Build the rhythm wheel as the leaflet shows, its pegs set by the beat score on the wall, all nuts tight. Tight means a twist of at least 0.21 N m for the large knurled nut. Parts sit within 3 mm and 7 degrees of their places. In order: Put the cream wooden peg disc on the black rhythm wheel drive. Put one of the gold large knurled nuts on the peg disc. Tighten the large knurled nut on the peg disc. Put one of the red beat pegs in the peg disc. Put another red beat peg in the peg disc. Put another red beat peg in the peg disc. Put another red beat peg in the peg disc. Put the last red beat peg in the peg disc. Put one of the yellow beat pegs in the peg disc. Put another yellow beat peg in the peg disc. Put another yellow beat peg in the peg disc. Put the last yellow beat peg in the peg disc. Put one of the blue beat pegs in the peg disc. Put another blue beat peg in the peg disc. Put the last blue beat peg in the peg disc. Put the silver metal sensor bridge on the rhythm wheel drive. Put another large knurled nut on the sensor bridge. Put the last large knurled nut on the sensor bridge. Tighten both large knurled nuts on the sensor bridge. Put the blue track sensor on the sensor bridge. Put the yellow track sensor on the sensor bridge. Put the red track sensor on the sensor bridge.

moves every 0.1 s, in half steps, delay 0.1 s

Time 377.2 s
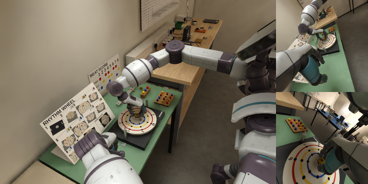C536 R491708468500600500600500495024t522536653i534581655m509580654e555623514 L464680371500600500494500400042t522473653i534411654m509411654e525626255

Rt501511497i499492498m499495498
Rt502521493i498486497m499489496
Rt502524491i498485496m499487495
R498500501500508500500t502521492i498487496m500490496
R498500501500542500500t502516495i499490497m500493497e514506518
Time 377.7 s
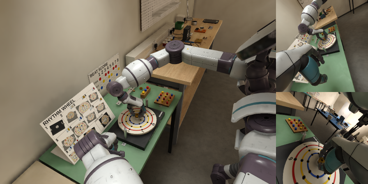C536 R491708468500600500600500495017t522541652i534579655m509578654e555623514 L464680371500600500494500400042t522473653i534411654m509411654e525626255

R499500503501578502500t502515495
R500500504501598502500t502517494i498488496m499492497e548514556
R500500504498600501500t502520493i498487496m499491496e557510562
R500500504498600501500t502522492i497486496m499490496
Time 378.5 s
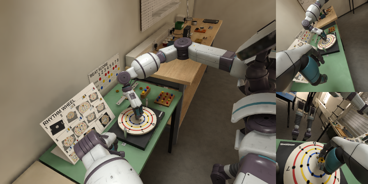C536 R491708469501600502536501407016t522542652i534580655m508577653e574625534 L464680371500600500494500400042t522473653i534411654m509411654e525626255

R503500503499600503500e580466555
R503502501499592503500
R503502503499582503500e551438528
R503502503499570503500
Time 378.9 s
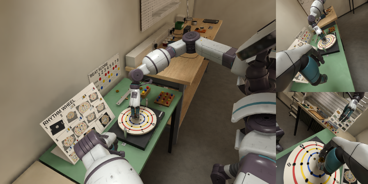C536 R491708469501600501469501405016t522541652i534579655m508577653e589619544 L464680371500600500494500400042t522473653i534411654m509411654e525626255

R502502504499556503500t501520493m500492497
R502502504501544502500e507432495
R502502504501540502500
R500502504503540501500
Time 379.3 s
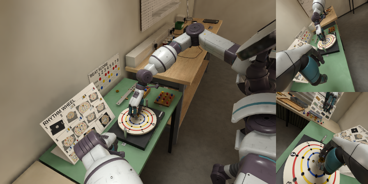C536 R492708468501600499433500425016t522541652i534579655m508577653e593606545 L464680371500600500494500400042t522473653i534411654m509411654e525626255

R502502506503540501500
R502504506503538501500e488442477
R502504506502536499500t501519493i498487495e506500504
R502504504502534499500e520550526
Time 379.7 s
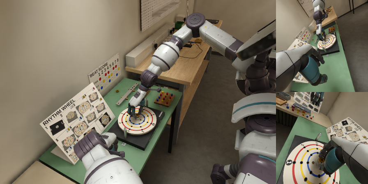C536 R492707468500600500416500446016t522541652i534579655m508577653e589591540 L464680370500600500494500400042t522473653i534411654m509411654e525626255

R502504504501534502500e525570533 Le500498500
R502502504501536502500t501521493i498486496e527580532
R502502504503546501500t501523492i498484495m500490496
R501502502502564499500
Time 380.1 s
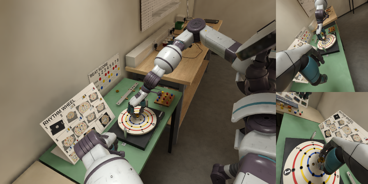C536 R492708468500600499405500467016t522542652i534580654m508577653e594603545 L464680371500600500494500400042t522473653i534411654m509411654e525626255

R501502502503578501500
R501502502503590501500e459540481
R500500500503596501500t501522492m500491496e436530462
R500500500503600501500e422522451
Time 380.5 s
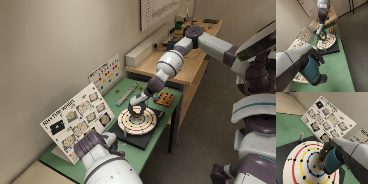C536 R493708468500600499402501518016t523542652i535579654m509577653e591613545 L464680371500600500494500400042t522473653i534411654m509411654e525626255

R500500500503600501500t500521493i497486496m500492497
R499500498504600500500e414516437
R497500499504600498500t500520493e413508429
R497498499504600498500i497487496m499493498
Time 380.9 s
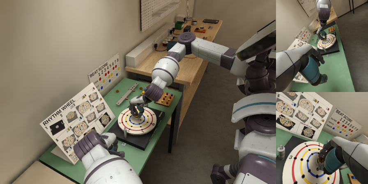C536 R492708467499600498437501578016t522541652i535579654m509577653e576619535 L464680371500600500494500400042t522473653i534411654m509411654e525626255

R499498498504590498500t501519493i497488496m499494498e437516440
R500498500504556498500t501518494i497489496
hold
R503498501m500495498
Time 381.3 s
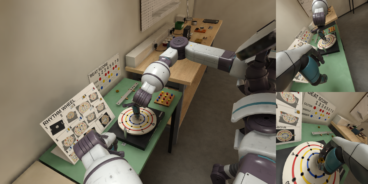C536 R492708467499600499491501600017t521540652i534578654m508577654e563621524 L464680371500600500494500400042t522473653i534411654m509411654e525626255

hold
Rt501513496i499492497m500496498
Rt500504499i500498499m500499499
Rt500499500i500501500m500501500
hold
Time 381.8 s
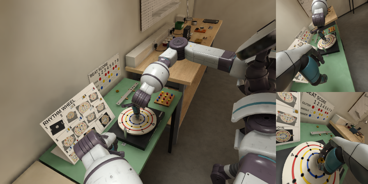C536 R492708467500600500493500600018t521540652i534579654m509577654e563621523 L464680371500600500494500400042t522473653i534411654m509411654e525626255

Rt500499500m500501500
Ri500501500m500501500
Rt500497500i500503500m500504500
Rt500493500i500507500m500507500
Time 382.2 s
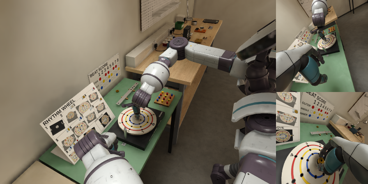C536 R492708467500600500492500600022t522537653i534581654m509578654e563621523 L464680371500600500494500400042t522473653i534411654m509411654e525626255

Rt500492500
Rt500495501i500503501m500504501
R500500500500492500500e504488505
R501500502500458500500i500499500m500501501e519474520
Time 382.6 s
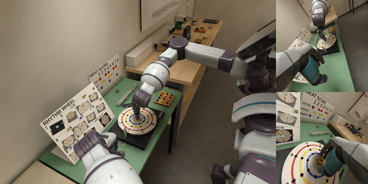C536 R492708467500600500492500600035t521530653i534587654m509585654e563621523 L464680371500600500494500400042t522473653i534411654m509411654e525626255

R502500504499422498500
R506502504499404498500e565464559
R504498505498400501500e574462562
R503500503498400501500
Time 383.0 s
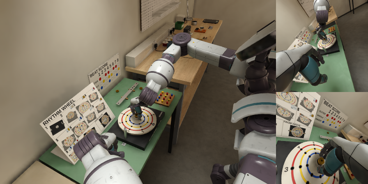C536 R492708467501600501450500587036t521530654i534586655m509586655e570615530 L464680371500600500494500400042t522473653i534411654m509411654e525626255

R502502504497400499500e586478563
R502502504496398500500e585478557
R500498504496400500500
R502500504496406500500e560472533
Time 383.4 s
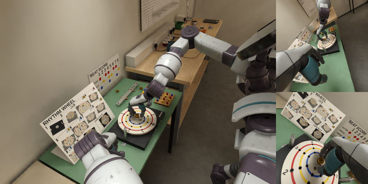C536 R492708468501600501406501533036t521530654i534586655m509586655e585609541 L464680371500600500494500400042t522473653i534411654m509411654e525626255

R500498504496414500500e539452516
R499498503496430500500 Le502504499
R496496502496448502500
R500506500496458500500e492460486 Le498506501
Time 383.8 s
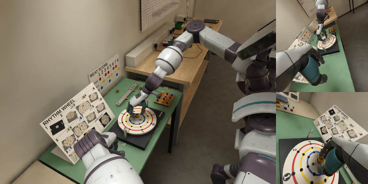C536 R492707469500600501403501474036t521530654i534586655m509586655e593601544 L464680371499600500494500400042t522473653i534411654m509411654e525626255

R497498503497462499500
R497498503499464498500
R498498501499464498500e498506501
R497500499497462499500e515560524
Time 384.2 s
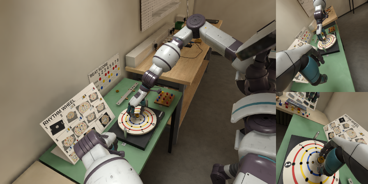C536 R492708469500600501414500448036t521530654i534586655m509586655e590592541 L464680371500600500494500400042t522473653i534411654m509411654e525626255

R500502500497460499500e527596536
R500502500497458499500
R498498501498460501500
R499502498498454501500
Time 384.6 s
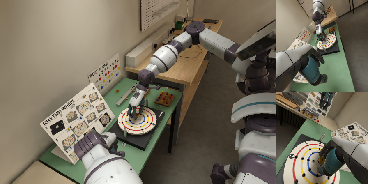C536 R492708469500600500432500427036t521530654i534586655m509586655e594607546 L464680371499600500494500400042t522473653i534411654m509411654e525626255

R497500497500440500500
R496500500499428498500e467564484
R494500501499418498500
R496500500499408498500e431540456
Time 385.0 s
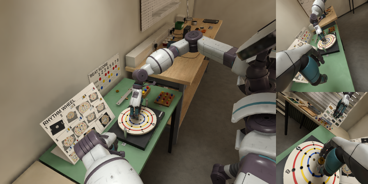C536 R492708469499600500466500406036t521530654i534586655m509586655e591621545 L464680371500600500494500400042t522473653i534411654m509411654e525626255

R494500496501402497500
R494498496502400499500e411514434
R496502495501400497500
R497500497504400498500e414496426
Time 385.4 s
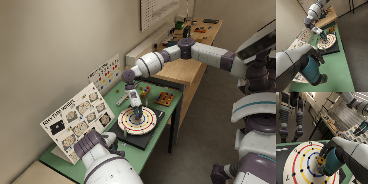C536 R491708469499600499531499405036t521530654i534586655m509586655e577628536 L464680371500600500494500400042t522473653i534411654m509411654e525626255

R497502497504400498500e417478423
R497498497506400498500e426468425
R498498494506400498500e434472428
R498500496506402499500
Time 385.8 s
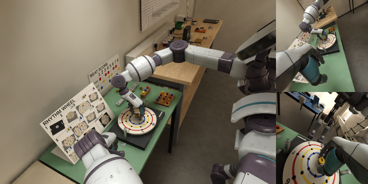C536 R491708468499600497585499448036t521530654i534586655m509586655e562626522 L464680371500600500494500400042t522473653i534411654m509411654e525626255

R497500499506428499500
R498498501504466500500e485486480
R499500503504492500500
hold
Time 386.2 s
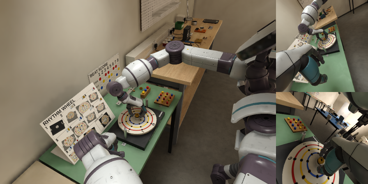C536 R491708467500600498600500495036t521530654i534586655m509586655e555623514 L464680371500600500494500400042t522473653i534411654m509411654e525626255

hold
hold
Rt500503500i500498500m500497500
Rt500506500i500495500m500495500
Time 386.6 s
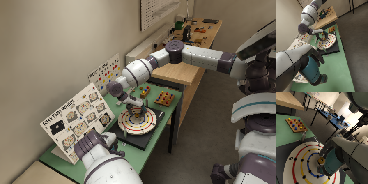C536 R490708468500600500600500495036t521530654i534586655m509586655e555623514 L464680371500600500494500400042t522473653i534411654m509411654e525626255

Rm500495500
Rt500505500i500495500m500495500
Rt500505500i500495500m500495500
Rt500504499i499498500m500498499
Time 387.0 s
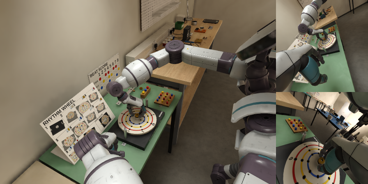C536 R491708468500600500600500495025t522536654i534582655m509581655e555623514 L464680371500600500494500400042t522473653i534411654m509411654e525626255

Rt501513496i499494498m500494497
Rt501516494i499492497m500492496
R500500500500512500500t502517494i499491497m500491496
R500498500500546500500t502521492i498488496m499489495
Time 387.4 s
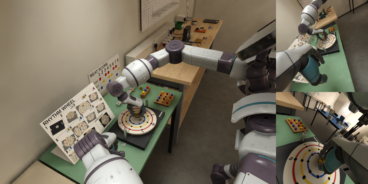C536 R491708468500600500600500495019t521541652i534580654m509579654e555623514 L464680371500600500494500400042t522473653i534411654m509411654e525626255

R499498503500580500500t503524491i498486496m499487495e532514539
R500498504498596501500t503524491
R502496504499600503500t503525491i498485495m500487495e558506564
R502498504499600503500
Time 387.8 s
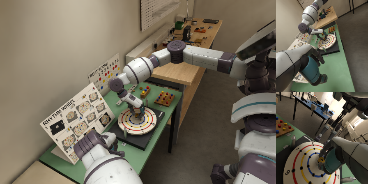C536 R491708468500600501587500451017t522542652i534580654m508578654e560625520 L464680371500600500494500400042t522473653i534411654m509411654e525626255

R502498504499600503500t502524491m500488495e575498572
R503498503497600503500t502523492i497486496m499489496
R503498503499600503500t501522492i497487496e587484569
R503498503499600503500t501521492i498488496m499490496e586474563
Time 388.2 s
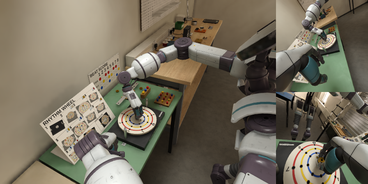C536 R491708469501600501534501406017t522541652i534579654m509577654e574625534 L464681371500600500494500400042t522473653i534411654m509411654e525626255

R503498503499598503500t501520493m500491496e577462552
R503500503497590503500
R503500503498584505500i498488497e554436529
R503500503499570503500
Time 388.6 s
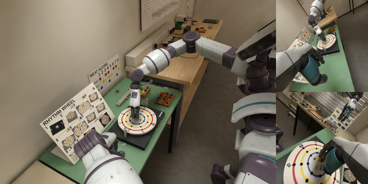C536 R491708469501600501467501405017t522541652i534579654m508577654e589618544 L464680371500600500494500400042t522473653i534411654m509411654e525626255

R503500501499552503500t501521493
R501500502501542502500e500426489
R502500504503540501500
R502500504503540501500t501519493
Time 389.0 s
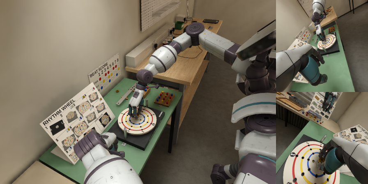C536 R492708469500600499432500427017t522541652i535580654m509578654e593605545 L464680371500600500494500400042t522473653i534411654m509411654e525626255

R502500506503538501500e482422469
R502502504503534501500t501518494m500491497e493456483
R502502504503534501500e508512508
R502502504503534501500e523552529
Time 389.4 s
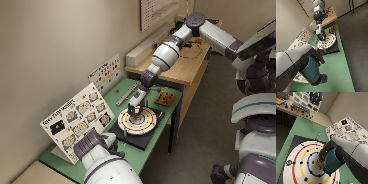C536 R492708468500600499415500447017t522541652i535580655m509578654e589590540 L464680370500600500494500400042t522473653i534411654m509411654e525626255

R502502504501534502500e525570533
R501502502501534502500t501517495i497489497m499491497e523574529 Le502504499
R501502502502546499500t501516495m499492497
R501500502502564499500
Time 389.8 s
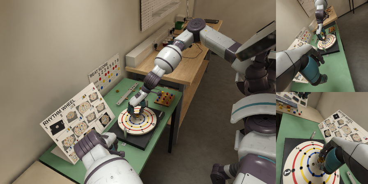C536 R492708468500600499405500469017t522541652i534580655m509578654e594602545 L464681371500600500494500400042t522473653i534411654m509411654e525627255

R501502502503578501500t500516495m500493497
R500500500503590503500e456542480
R500500500503596501500t500515495
R499498498503600501500i499490496e423522453
